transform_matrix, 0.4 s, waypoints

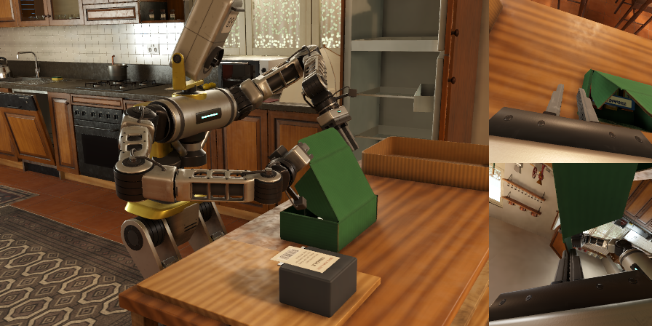R 473 -90 1098, -13 98 17, -76 1 -65, 2. L 476 197 1044, 58 1 -82, 3 -100 1, 26. Base. Camera 1086 -1204 1405, -56 79 -26, 82 57 -3
right matrix: 0.633 -0.763 -0.132 0.473 0.215 0.009 0.977 -0.090 -0.744 -0.647 0.169 1.098; gripper: 0.002
left matrix: 0.817 0.029 0.576 0.476 0.030 -1.000 0.008 0.197 0.576 0.010 -0.817 1.044; gripper: 0.026
base: 0.000 0.000 0.000

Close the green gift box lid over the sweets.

right matrix: 0.883 -0.429 -0.192 0.456 0.213 0.003 0.977 -0.090 -0.419 -0.903 0.094 1.078; gripper: 0.000
left matrix: 0.959 0.008 0.283 0.561 0.006 -1.000 0.007 0.204 0.283 -0.005 -0.959 1.031; gripper: 0.066
